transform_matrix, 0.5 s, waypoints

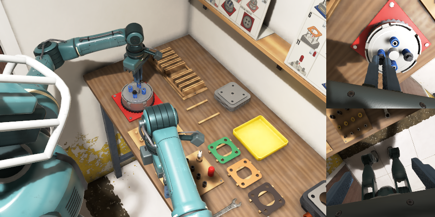R 349 -49 288, 0 0 -100, 0 -100 0, 110. L 430 482 106, 0 0 -100, -73 -68 0, 9. Base. Camera 214 -482 1047, 21 63 -75, 95 -32 0
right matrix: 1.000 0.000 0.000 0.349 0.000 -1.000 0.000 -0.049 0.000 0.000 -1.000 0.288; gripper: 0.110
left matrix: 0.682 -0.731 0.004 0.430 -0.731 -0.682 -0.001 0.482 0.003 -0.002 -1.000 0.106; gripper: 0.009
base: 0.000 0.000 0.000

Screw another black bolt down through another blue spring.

right matrix: 1.000 0.000 0.000 0.349 0.000 -1.000 0.000 -0.048 0.000 0.000 -1.000 0.288
left matrix: 0.682 -0.731 0.008 0.430 -0.731 -0.682 0.002 0.482 0.004 -0.007 -1.000 0.098; gripper: 0.000
